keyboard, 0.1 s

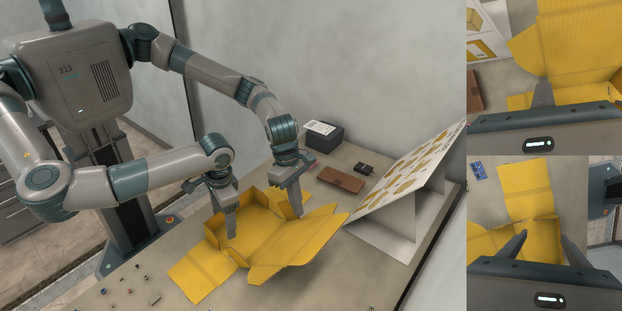R -76 634 539, -3 100 5, -43 -6 90, 90. L 140 634 565, 18 96 -20, -72 0 -69, 0. Base. Camera 715, -5 60 80, 100 8 0

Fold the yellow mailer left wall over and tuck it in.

R> x1 L> a8 r1 w8 k1 l1
